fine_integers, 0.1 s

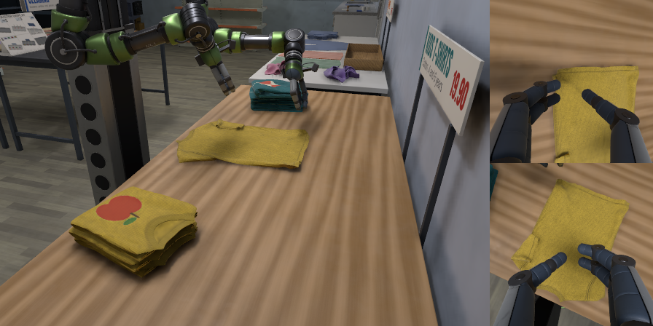R 350 -26 198, 39 19 -90, 49 -87 2, 16, tips 0 -15 143, 12 18 145, -12 17 145. L 559 128 118, 28 -28 -92, -12 -96 26, 32, tips 0 25 146, 12 -24 146, -12 -24 146. Base. Camera 741 -1092 504, -27 85 -45, 95 30 0
35028,-2611,19840,-28779,-7579,-6679,1594,0,-1545,14332,1151,1794,14516,-1151,1724,14541,55873,12779,11752,28337,-1149,4282,3156,0,2451,14558,1152,-2427,14640,-1152,-2402,14640,0,0,0

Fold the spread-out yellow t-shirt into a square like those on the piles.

32294,334,16887,-28020,-10223,-6554,2603,0,-2192,14561,1152,2128,14648,-1151,2134,14674,56200,12996,10461,28584,-940,3825,3151,0,2484,14567,1152,-2431,14646,-1152,-2435,14641,-1,-2,-1
